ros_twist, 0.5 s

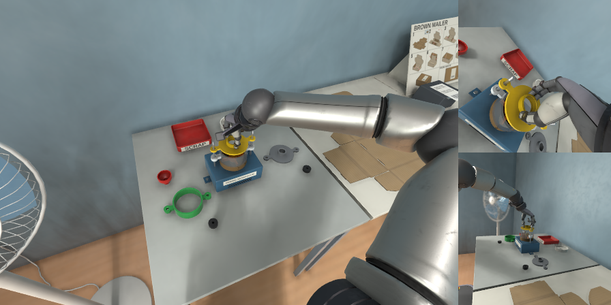R 526 -209 151, 1 0 -100, 100 -1 1, 32, tips 13 16 105, 20 61 105, 5 62 105, -9 34 52. Base. Head -22 48. Camera 124 -32 580, 62 -26 -74, -38 -92 0

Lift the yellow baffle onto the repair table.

twist: {linear: {x: -0.060, y: 0.007, z: 0.082}, angular: {x: -0.02, y: 0.01, z: 0.31}}
gripper: {position: 0.018}
thumb: {thumb_x: 0.000, thumb_y: 0.000, thumb_z: 0.000}
index: {index_x: 0.000, index_y: 0.000, index_z: 0.000}
middle: {middle_x: 0.000, middle_y: 0.000, middle_z: 0.000}
ring: {ring_x: 0.000, ring_y: 0.002, ring_z: -0.006}
cmd_vel: {linear: {x: 0.000, y: 0.000}, angular: {z: 0.000}}
head: {pan: 0.00, tilt: 0.00}
